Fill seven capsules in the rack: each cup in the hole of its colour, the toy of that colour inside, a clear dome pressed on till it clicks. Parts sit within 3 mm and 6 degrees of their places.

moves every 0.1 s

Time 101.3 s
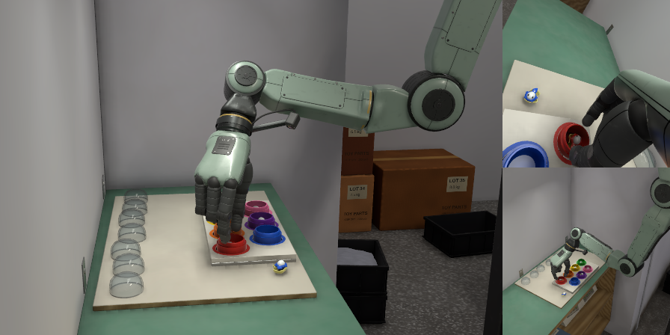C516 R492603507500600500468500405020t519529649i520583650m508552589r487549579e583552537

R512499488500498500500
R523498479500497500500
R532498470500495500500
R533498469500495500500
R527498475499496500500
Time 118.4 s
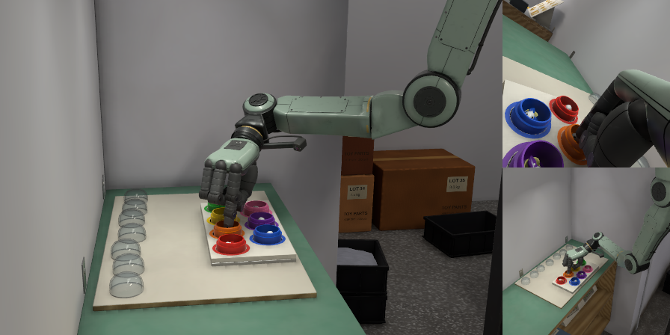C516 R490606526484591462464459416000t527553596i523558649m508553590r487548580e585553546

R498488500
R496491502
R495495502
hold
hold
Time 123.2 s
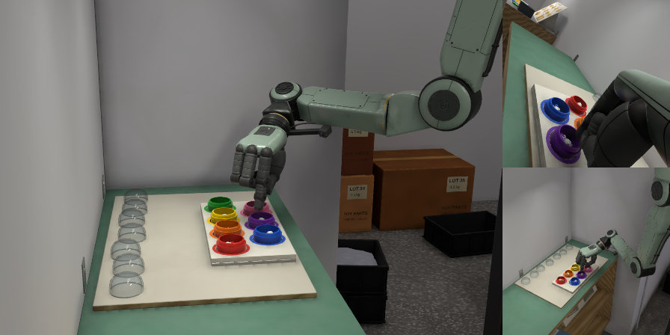C516 R504602539484591463464459416000t527553596i523558649m508553590r487548580e594554546

R498499501
hold
hold
R500501508
R500502517
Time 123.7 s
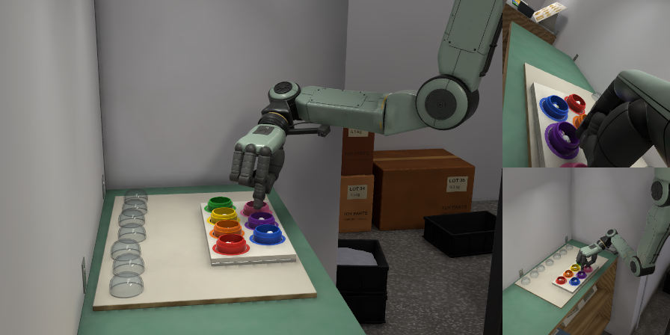C516 R504602542484591462464459416000t527553596i523557649m508553590r487548580e593554547

R499503527
R498505532
R499507527
R499508518
R499508509
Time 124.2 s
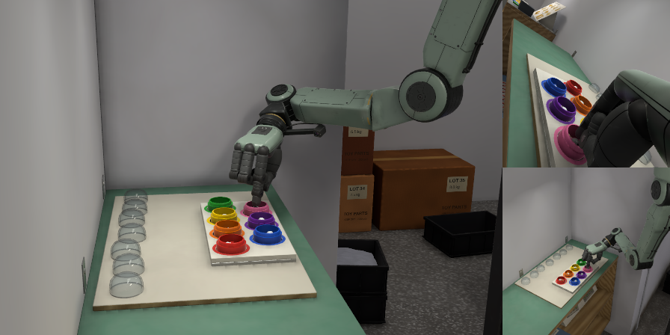C516 R503606555484591462464459416000t527553596i523557649m508553590r487548580e587552554

R500506503
hold
Ri500499500
hold
R499502500
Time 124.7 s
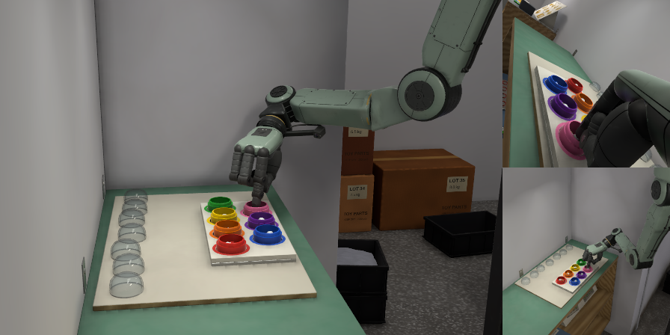C516 R503607555484591462464459416000t527553596i523558649m508553590r487548580e586552555

hold
hold
R499501499
R499499500
R499494500
R499489500
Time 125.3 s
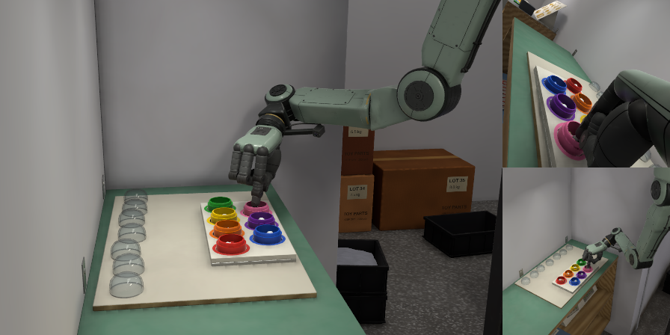C516 R502605556484591462464459416000t527553596i523557649m508553590r487548580e586552555

R497489500
R495493501
R496496502
R498499501
hold
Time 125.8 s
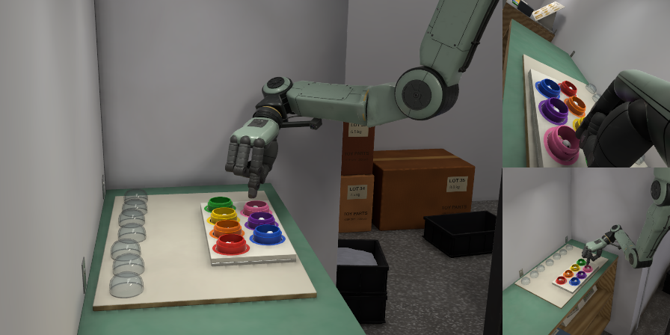C516 R501602556484591462464459416000t527553596i523557649m508553590r487548580e585551555

hold
R492500502500503500500
R483501504500506500500
R474504505500509500500
R469506506500512500500
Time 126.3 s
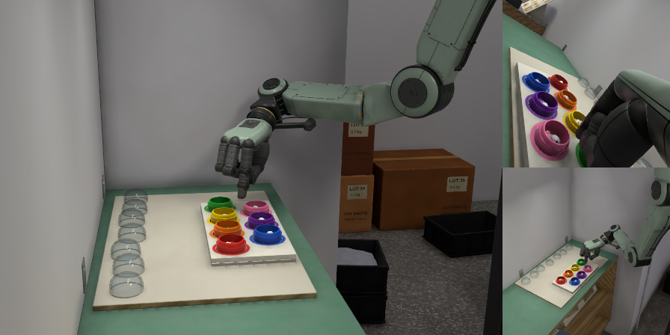C516 R496602557482591463459459418000t527553596i523557649m508553590r487548580e582550557

R474507506501509500500i500501500
R483508504501505501500
R491507502
R497505500
R499503500
